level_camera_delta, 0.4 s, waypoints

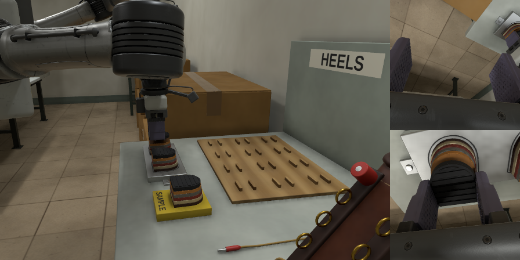R -103 243 764, 1 100 -1, 21 -1 -98, 46. L -143 8 1000, 0 100 0, 51 0 -86, 94. Base. Camera 1091, 0 30 96, 100 0 0

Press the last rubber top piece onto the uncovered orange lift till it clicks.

R500503500500500500489 L500500500 B500500500
